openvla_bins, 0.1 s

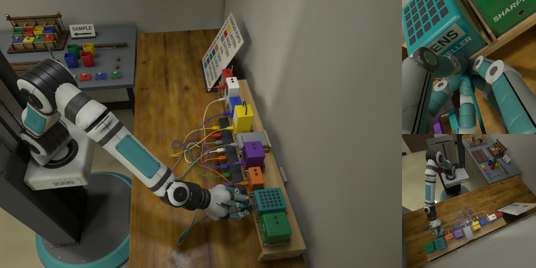R 137 234 844, 83 29 47, -55 56 62, 6, tips 0 -17 144, 11 -5 149, 5 6 147, -6 5 147, -13 -4 148. Base. Camera 906, 1 -63 -78

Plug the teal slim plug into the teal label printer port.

128 128 128 128 128 128 0 128 129 127 127 128 127 127 127 127 129 127 127 129 128 127 128 128 128
